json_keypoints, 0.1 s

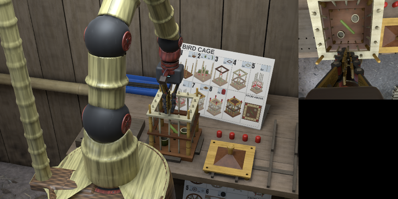R 478 -85 232, -3 1 -100, -7 -100 -1, 5. Base. Camera -889 -359 1261, 79 20 -58, 22 -97 -4
{"arm": {"points": [481.0, -86.1, 351.5, 478.4, -71.9, 231.7, 476.7, -97.3, 231.4]}, "base": [0.0, 0.0, 0.000]}

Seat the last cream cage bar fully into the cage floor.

{"arm": {"points": [480.8, -85.7, 353.0, 478.0, -74.2, 233.2, 476.7, -94.2, 232.9]}, "base": [0.1, 0.0, 0.000]}
